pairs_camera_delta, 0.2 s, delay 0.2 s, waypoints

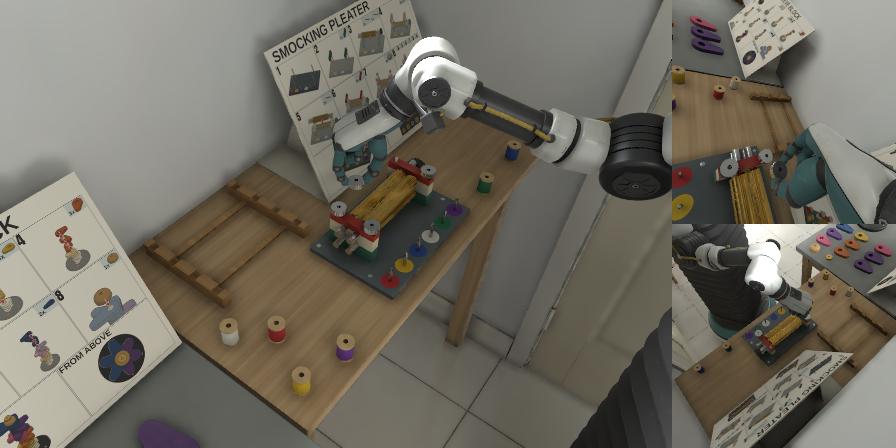R 32 -76 988, -4 70 71, -99 5 -10, 12, tips 14 28 124, 15 63 125, 7 45 63, -10 43 56, -22 42 51. Base. Camera 789, 3 -70 -71

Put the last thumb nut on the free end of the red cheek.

position x=+50 y=-58 z=+68 rotation rx=+0.4 ry=-7.7 rz=-7.9 grip=-12 thumb thumb_x=+2 thumb_y=+16 thumb_z=-5 index index_x=+3 index_y=-16 index_z=-5 middle middle_x=+0 middle_y=-1 middle_z=+0 ring ring_x=+0 ring_y=+0 ring_z=+0 little little_x=+1 little_y=-1 little_z=+1 | base forward=+1 left=+0 turn_left=+0.0
